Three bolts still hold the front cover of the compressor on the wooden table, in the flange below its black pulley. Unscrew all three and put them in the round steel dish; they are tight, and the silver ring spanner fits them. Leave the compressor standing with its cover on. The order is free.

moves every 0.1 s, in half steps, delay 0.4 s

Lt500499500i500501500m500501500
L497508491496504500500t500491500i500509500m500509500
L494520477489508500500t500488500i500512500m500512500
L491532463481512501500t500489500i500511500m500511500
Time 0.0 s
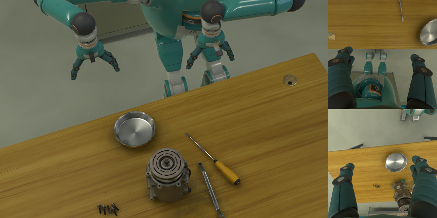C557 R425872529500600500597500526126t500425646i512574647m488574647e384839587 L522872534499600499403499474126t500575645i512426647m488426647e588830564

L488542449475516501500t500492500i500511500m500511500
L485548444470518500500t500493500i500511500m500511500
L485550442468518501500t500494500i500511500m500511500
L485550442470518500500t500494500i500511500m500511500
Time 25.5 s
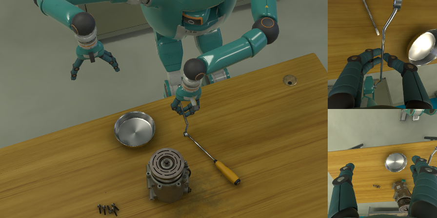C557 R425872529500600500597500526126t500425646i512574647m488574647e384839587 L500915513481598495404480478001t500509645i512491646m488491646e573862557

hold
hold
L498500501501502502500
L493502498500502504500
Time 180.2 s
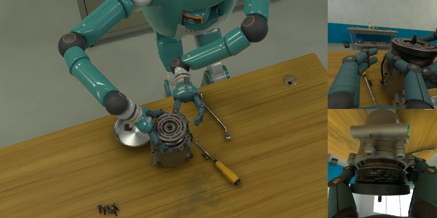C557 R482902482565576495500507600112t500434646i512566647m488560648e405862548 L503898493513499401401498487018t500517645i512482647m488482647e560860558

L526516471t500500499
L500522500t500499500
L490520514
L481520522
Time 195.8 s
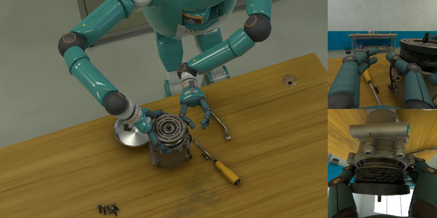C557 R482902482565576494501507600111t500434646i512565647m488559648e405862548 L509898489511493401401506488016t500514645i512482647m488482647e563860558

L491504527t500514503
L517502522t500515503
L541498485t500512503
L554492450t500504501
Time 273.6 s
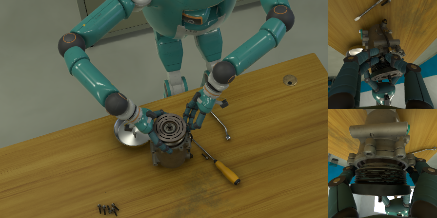C557 R482902482566575495500506600112t500434646i512566647m488560647e405861548 L503899488454585474513478403014t500515645i512484647m488485646e581850558

L500508500481500490500
L500506500486500492500
Lt500504502
hold
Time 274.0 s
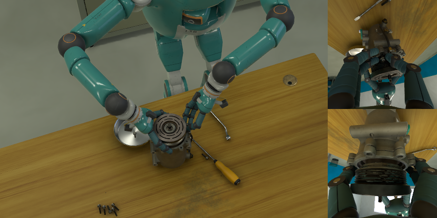C557 R482902482566575495501506600112t500434646i512566646m488560647e405861548 L503899488454585473513477404013t500515645i512484647m488485646e581850558

hold
Lt500502501i500505500m500504501
Lm500504500
L503504497i500505500m500505500
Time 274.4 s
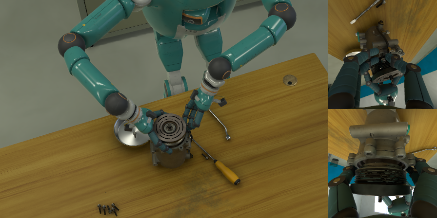C557 R482902482566575495501506600112t500434646i512566647m488560647e405861548 L503899488458584466512468406014t500515645i512484647m488485646e582848559

Li500506500m500506500
Li500505500m500505500
Li500506500m500505500
Lt500499500i500502499m500502499
L501504497500498500500t500494498i500504498m500505498
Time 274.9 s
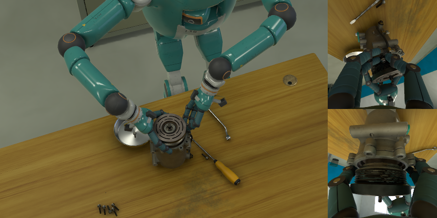C557 R482902482566575495501506600112t500434646i512566647m488560647e405861548 L503899488458584466512468406009t500515645i512489647m488489647e582848559

Lt500489496i500507496m500507496
Lt500489496i500509496m500508496
Lt500490496m500508496
Lt500495498m500508497
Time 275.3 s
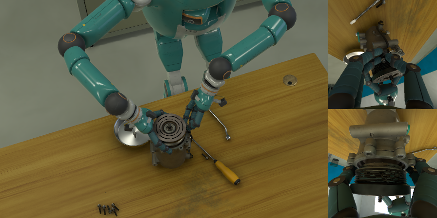C557 R482902482566575495501506600112t500434646i512566647m488560647e405861548 L503899488458584466512468406006t500515645i512492647m488492647e582848559

Lm500509497
hold
Lt500496499
Lt500495498i500503499m500509496
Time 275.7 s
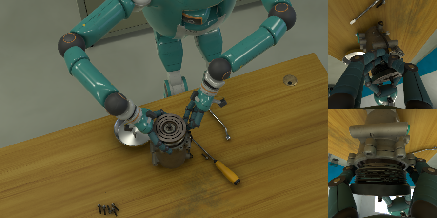C557 R482902482566575495501506600112t500434646i512566647m488560647e405861548 L503900488458584466512468406000t500508643i512498644m488493646e582848559

Lt500494498m500510496
Li500503499
Li500503499
L502498499t500493497m500511495
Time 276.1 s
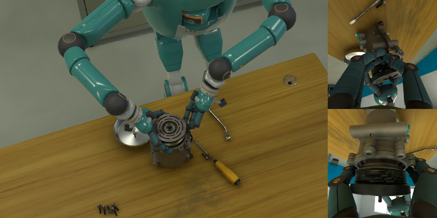C557 R482902482566575495501506600112t500434646i512566647m488560647e405861548 L503900488458584466512468406000t500509644i512499644m488494646e582848559

L502496499
L502494499
L501492497
hold
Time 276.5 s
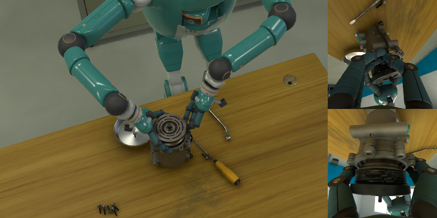C557 R482902482566575495501506600112t500434646i512566647m488560647e405861548 L503900488458584466512468406000t500509644i512499644m488494646e582848559

Lt500492496i500504498m500510496
hold
hold
L501494502
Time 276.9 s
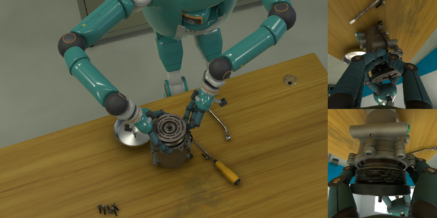C557 R482902482566575495501506600112t500434646i512566647m488560647e405861548 L503899488458584466512468406000t500508644i512499644m488494646e582848559

L499490503
L499488503
L504488505
L520488518e531482508
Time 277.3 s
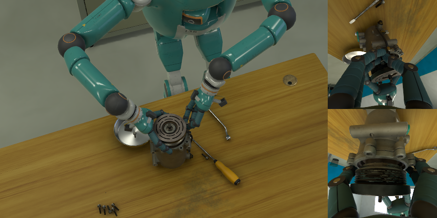C557 R482902482566575495501506600112t500434646i512566647m488560647e405861548 L503899488458584466512468406000t500508643i512500644m488494647e582848559

L532496535t500495498i500502499m500509496e549480512
L513504553502492499500t500499500i500500501m500506497e538472511
L481514565503484497500t500500501i500499501m500505498
L452520565505478496500t500499500
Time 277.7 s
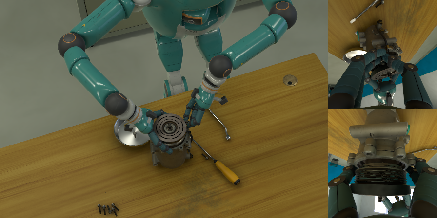C557 R483902482566575495501506600112t500434646i512566647m488560647e405861548 L504896488458584466512468406000t500507643i512500644m488494647e583847559

L436520558505476496500t500497499
L431524556505476496500t500497499
L430524554505476496500
L431526549503478497500
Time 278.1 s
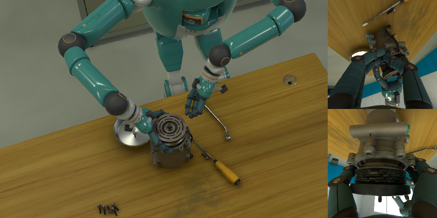C557 R483902482566575495500507600112t500434646i512566647m488560647e405861548 L504898500462585463520468407000t500509644i512499645m488494647e589841561

L428530542503480497500
L425536523504484499500e412512503
L424542507502490499500
L427546493
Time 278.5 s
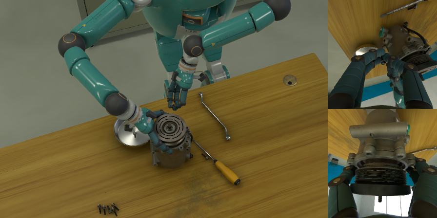C557 R483902482566575495500506600112t500434646i512566647m488560647e405861548 L489903511471587460535470411000t500509644i512498645m488494647e576836561

L430546483
L442548477
L455548476t500496498i500501499m500506497
L471550474t500495498i500502499m500507497
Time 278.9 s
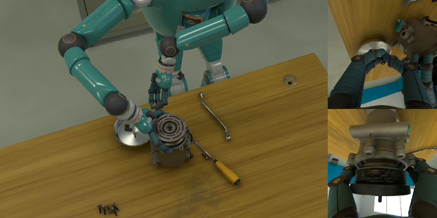C557 R483902482566575495500506600112t500434646i512566647m488560647e405861548 L473911515477588459543471415000t500509644i512498645m488494647e558839561

L482548475t500494497i500503498m500508496
L489544476498498501500t500497499i500501500m500505498
L492536479t500498499i500499500e475528514
L495520487
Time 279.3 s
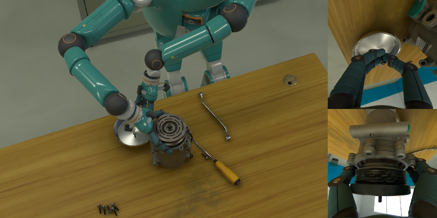C557 R483902482566575495500506600112t500434646i512566647m488560647e405861548 L461922510477588459543472415000t500509644i512499645m488494647e543851563

L499506496
hold
hold
hold
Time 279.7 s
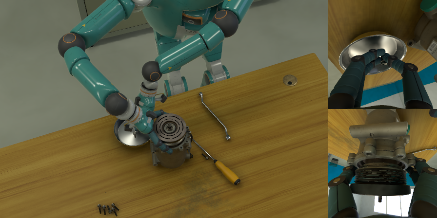C557 R482902482566575495500506600112t500434646i512566647m488560647e405861548 L459931506477588458544471415000t500509644i512498645m488494647e536861566

hold
L498498501
L497498499
hold
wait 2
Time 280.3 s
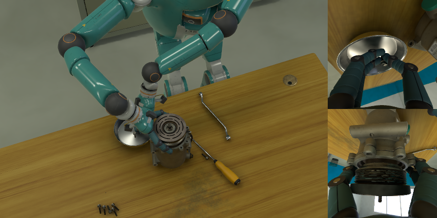C557 R483902482566575495500506600112t500434646i512566647m488560647e405861548 L459931506477588458544471415000t500509644i512498645m488494647e535861566

L501502502
L500506500
L500508500
L500510500
L500508500
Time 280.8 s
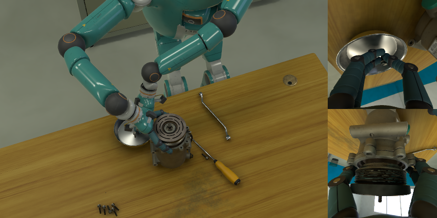C557 R483902482566575495500506600112t500434646i512566647m488560647e405861548 L459931505477588458544471415000t500509644i512498645m488494647e535861566

L500500500t500497499i500501500
R500500500
hold
Lt500496498
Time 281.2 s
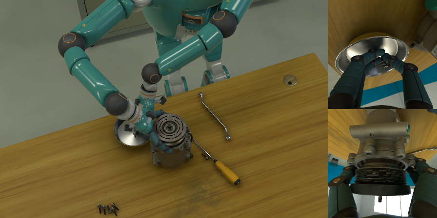C557 R483902482566575495500506600112t500434646i512566647m488560647e405861548 L459933505477588458544471415000t500509644i512498645m488494647e535862566

Li500501499
hold
Lt500497499i500501500
Lt500499499m500502499
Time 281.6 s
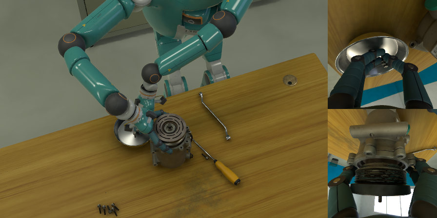C557 R483902482566575495500506600112t500434646i512566646m488560647e405861548 L459933505477588458544471415000t500509644i512498645m488494647e535862566

Lt500501500i500499500m500499500
Lt500502500i500498500m500498500
Lt500503500i500496500m500497500
Lt500504500i500495500m500496500
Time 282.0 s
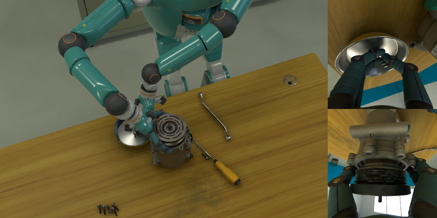C557 R483902482566575495500506600112t500434646i512566646m488560647e405861548 L459933505477588458544471415000t500509644i512498645m488494647e535862567

Lt500508501i500488501m500491500
Lt500506501i500489501
Li500490502
Lt500501501i500490503
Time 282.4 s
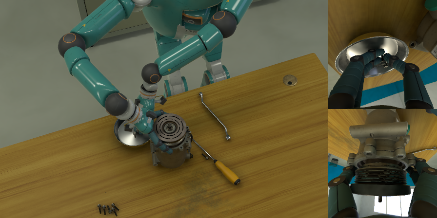C557 R483902482566575495500506600112t500434646i512566646m488560647e405861548 L459933505477588458544471415000t500511644i512496645m488491647e535862567

Li500490503
Li500490503
L499502503i500489503
Li500489503
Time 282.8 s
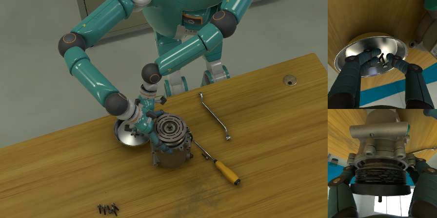C557 R483902482566575495500506600112t500434646i512566646m488560647e405861548 L459932505477588458544471415014t500518645i512489645m488484647e535862567

Li500489503
Li500489504
Li500489504
Li500488504
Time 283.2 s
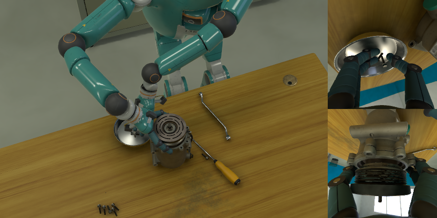C557 R483902482566575495500506600112t500434646i512566646m488560647e405861548 L459932505477588458544471415016t500518645i512486645m488483647e535862566

L500504504
R497498493 L502488512
R494494479500502500500 L506468523i500488503
R493494464 L521444533i500495501
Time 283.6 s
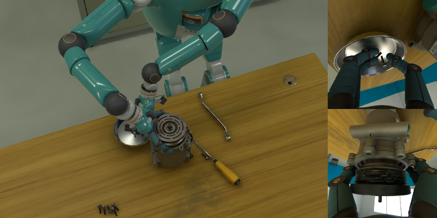C557 R483902482566575495500506600112t500434646i512566647m488560647e405861548 L459932505477588458544471415017t500518645i512485646m488483647e535862566

R491494454498504501500t500528501i500480504m500473502 L538430539i500506499
R489496448498506501500t500525501i500477505m500470502 L561436539i500509498e578422482
R489494448499508498500 L581450534e593430485
R491494454 L591460532e597440492
